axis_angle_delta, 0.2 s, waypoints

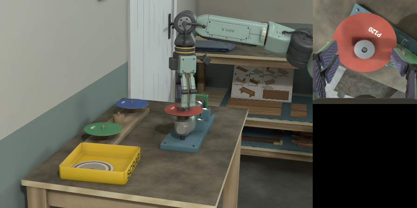R 844 -111 156, 0 0 -100, 61 -79 0, 90. Base. Camera 291 1323 604, 39 -87 -29, -91 -41 1

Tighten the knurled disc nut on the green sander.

position: -1.5 -0.3 3.5; rotation: 0.26 -0.97 0.00 4.5
base: 0.0 0.0 0.0
